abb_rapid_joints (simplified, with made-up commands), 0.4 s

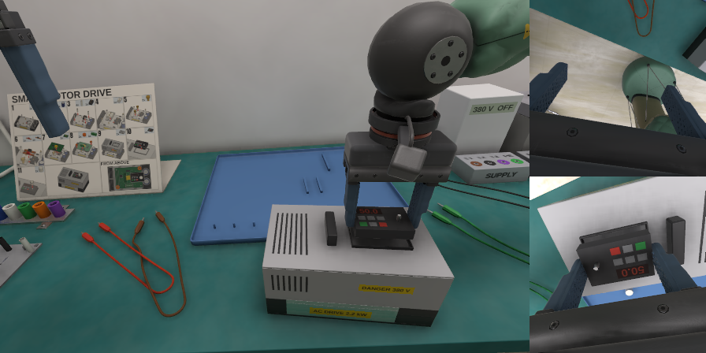R joints 128 26 -106 123 -60 75 104, 531 40 998, 0 0 -100, 28 96 0, 73. L joints 2 123 22 115 130 -95 33, 533 446 1182, 0 0 -100, 0 -100 0, 110. Torso joints 474. Camera 278 228 1251, 84 -10 -53, -16 -98 -7
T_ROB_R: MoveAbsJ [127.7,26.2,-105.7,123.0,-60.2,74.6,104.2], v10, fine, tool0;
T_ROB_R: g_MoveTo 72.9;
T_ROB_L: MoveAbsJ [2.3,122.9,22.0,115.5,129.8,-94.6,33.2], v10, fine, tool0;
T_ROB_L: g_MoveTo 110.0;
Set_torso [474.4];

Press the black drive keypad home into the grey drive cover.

T_ROB_R: MoveAbsJ [127.2,26.3,-105.7,123.1,-60.7,74.5,104.3], v10, fine, tool0;
T_ROB_R: g_MoveTo 63.0;
